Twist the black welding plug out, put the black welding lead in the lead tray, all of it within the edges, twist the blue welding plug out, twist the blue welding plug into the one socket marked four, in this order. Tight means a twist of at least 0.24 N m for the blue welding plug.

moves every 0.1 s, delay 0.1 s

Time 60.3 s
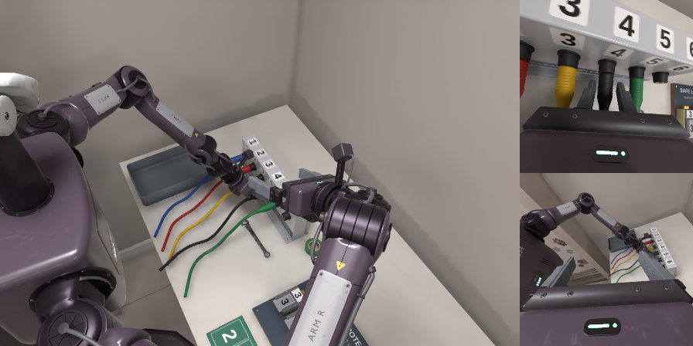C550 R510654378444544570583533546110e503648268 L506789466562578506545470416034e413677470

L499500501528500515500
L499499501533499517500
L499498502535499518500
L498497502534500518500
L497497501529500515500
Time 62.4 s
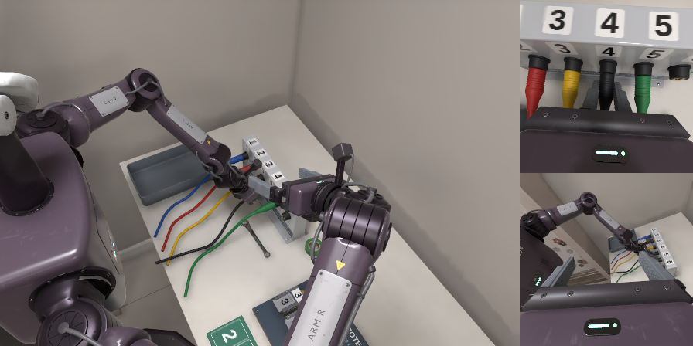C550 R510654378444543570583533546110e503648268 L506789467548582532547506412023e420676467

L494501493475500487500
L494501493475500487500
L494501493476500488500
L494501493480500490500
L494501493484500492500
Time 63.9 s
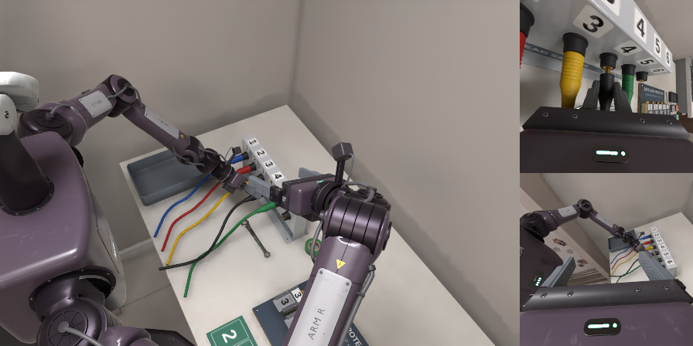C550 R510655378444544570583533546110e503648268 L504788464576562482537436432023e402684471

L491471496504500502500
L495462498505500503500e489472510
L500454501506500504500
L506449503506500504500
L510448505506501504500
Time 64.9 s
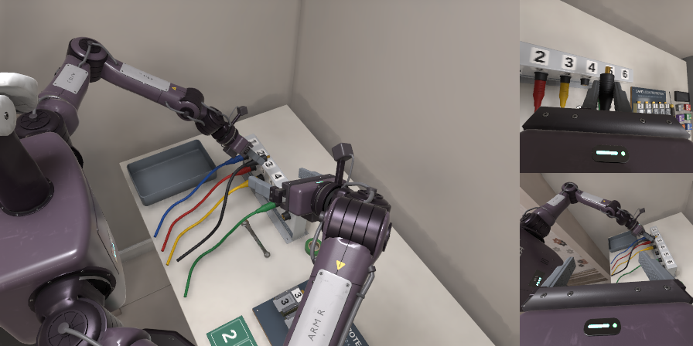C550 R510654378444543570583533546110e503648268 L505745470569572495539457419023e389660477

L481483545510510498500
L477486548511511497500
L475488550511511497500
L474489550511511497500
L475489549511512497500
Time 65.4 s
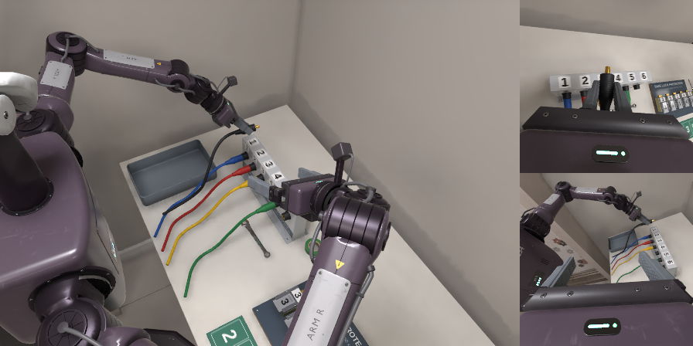C550 R509654378444544570583533546110e503648268 L494736495571571496521474406023e377657477

L476490548511512497500
L477490545511510498500
L480491537509508498500
L484493529507507498500
L489495519505505499500
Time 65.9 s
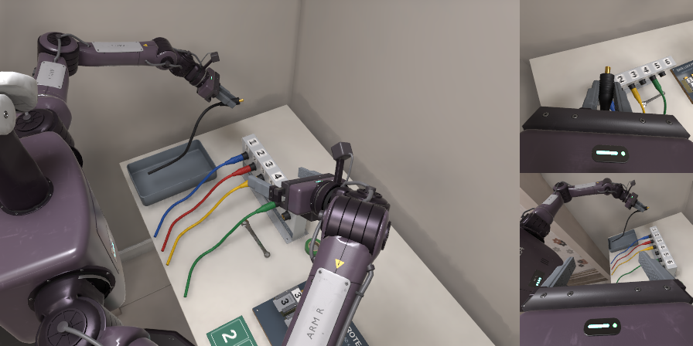C550 R510654378444544570583533546110e503648268 L481731521574567495500493400023e374657476

L494496511503503500500
L497497504
hold
hold
hold
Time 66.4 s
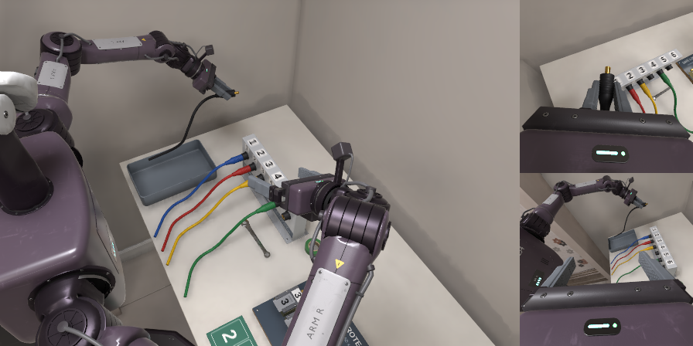C550 R510654378444544570583533546110e503648268 L478730527574567495495498400023e375657476

hold
hold
hold
L499498496
hold
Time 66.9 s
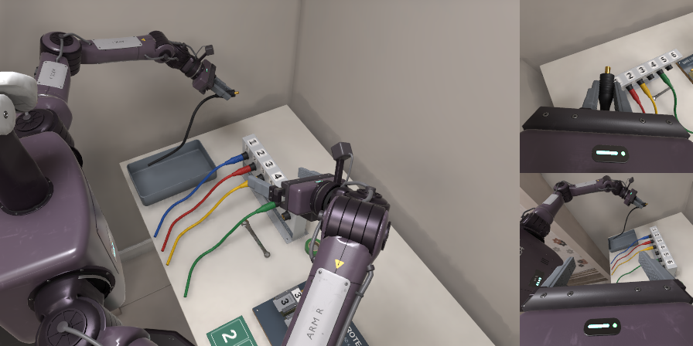C550 R509654378444544570583533546110e503648268 L478730527574567495495498400023e375657476

hold
hold
hold
hold
hold
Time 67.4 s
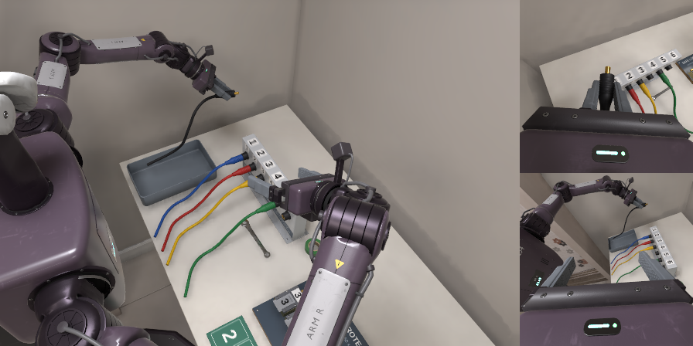C550 R510654378444544570583533546110e503648268 L478730527574567495495498400023e374657476

hold
hold
hold
hold
hold
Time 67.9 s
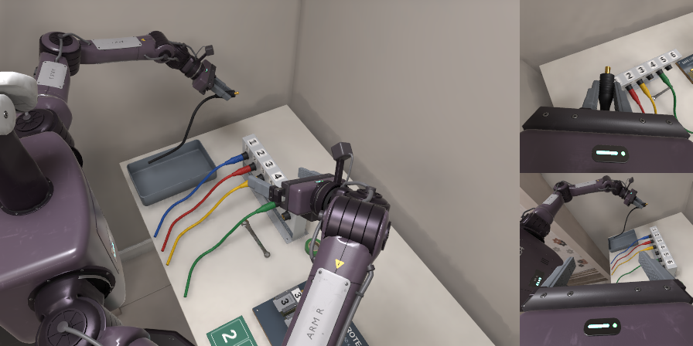C550 R510654378444544570583533546110e503648268 L478730527574567495495498400023e374657476

hold
hold
hold
hold
hold
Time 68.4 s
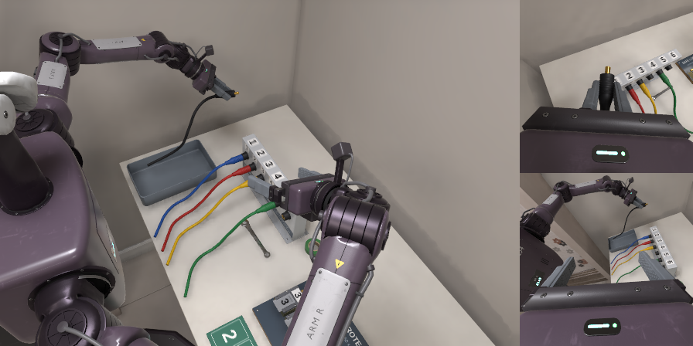C550 R510654378444544570583533546110e503648268 L478730527574567495495498400023e374657476

hold
hold
hold
hold
L498502497501501500500
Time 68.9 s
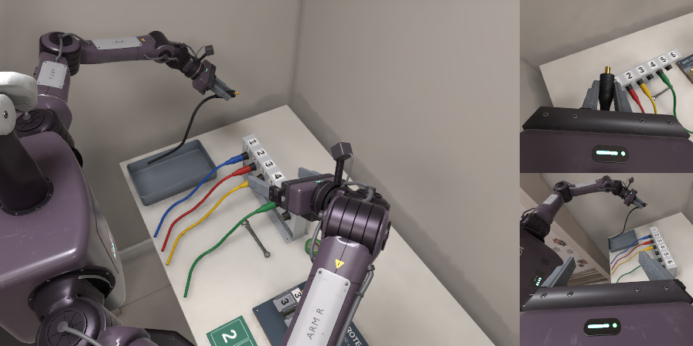C550 R510654378444544570583533546110e503648268 L478730527574567495495498400023e374657476

L496507496501503499500
L492514495501505498500
L489521493501506498500
L485526491500506498500
L483529489499507498500
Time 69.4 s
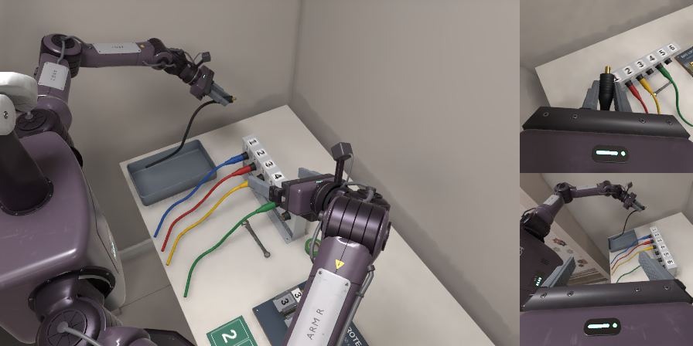C550 R510654378444544570583533546110e503648268 L476736525575565491488500401023e374659476

L480528489496505500500
L478526489494503502500
L476522489491500504500
L475519489489497506500
L476516491487494508500
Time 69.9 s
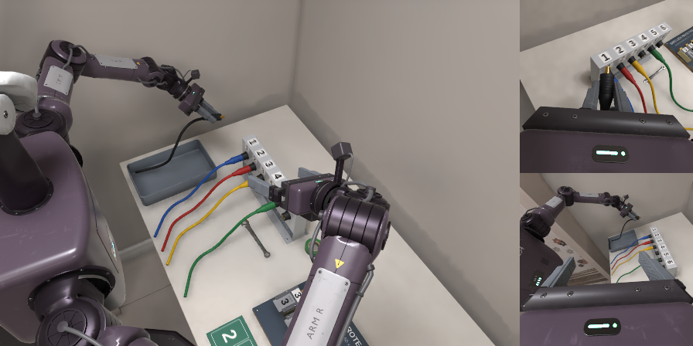C550 R510654378444544570583533546110e503648268 L465752520574564479481490402023e375663476

L477515493487492508500
L479514495488489508500
L481514496488487507500
L483515497489486506500
L485516497491486506500
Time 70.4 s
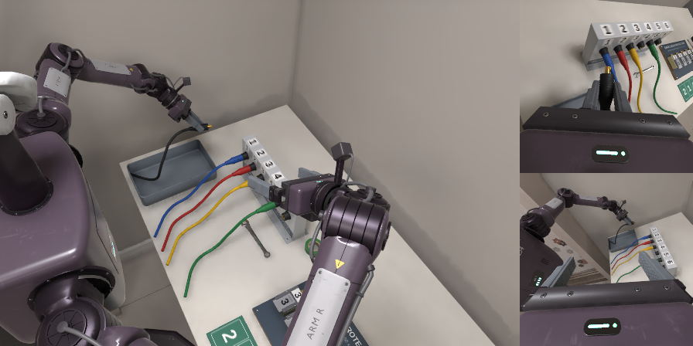C550 R510654378444544570583533546110e503648268 L454760517569568476499468405023e372665475

L487516498492485506500
L488517499492484505500
L488518500492484504500
L489519501492484504500
L490519503493483504500e505507500
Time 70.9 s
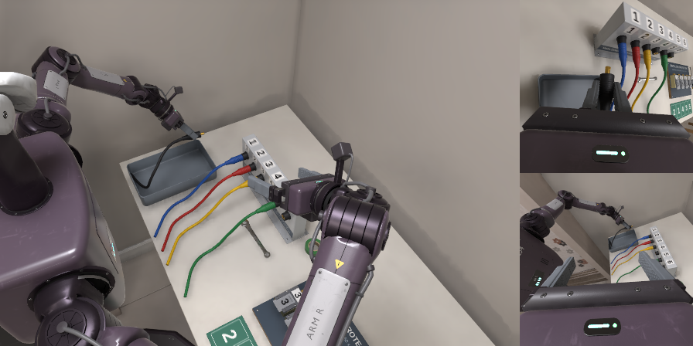C550 R510654378444544570583533546110e503648268 L446771517569571484531451418023e369667474

L490520504495482503500e507508501
L491522505496482503500e507510500
L492523506496482504500
L493525509498483505500
L494528511500484505500
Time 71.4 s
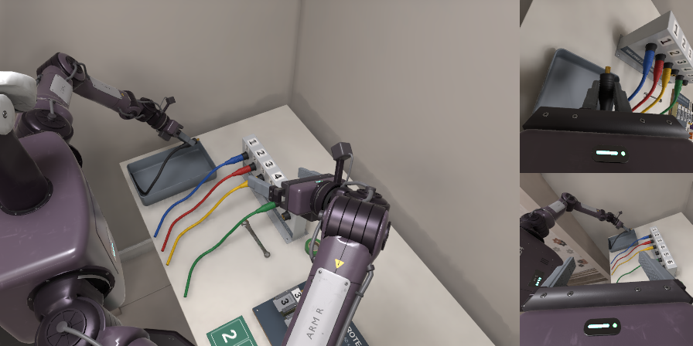C550 R509654378444544570583533546110e503648268 L441783520567574500559446439023e372672474

L495530511504486506500
L496531511508489507500
L496529509511495508500
L496526506513500509500
L497521505514505509500
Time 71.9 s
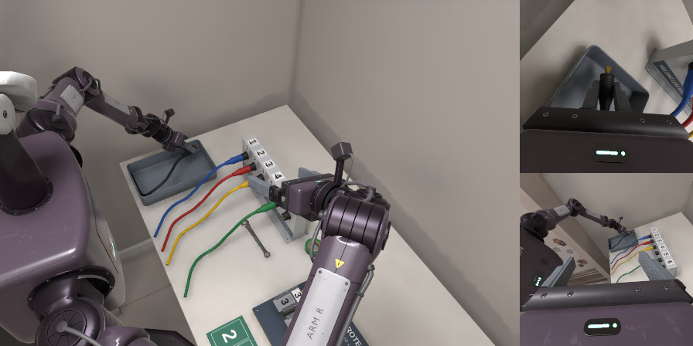C550 R510654378444544570583533546110e503648268 L439800527556580521576459450023e379682473

L498516503513509509500
L500512503511512509500
L502509503509514509500
L503506502506514508500
L504503502504512506500
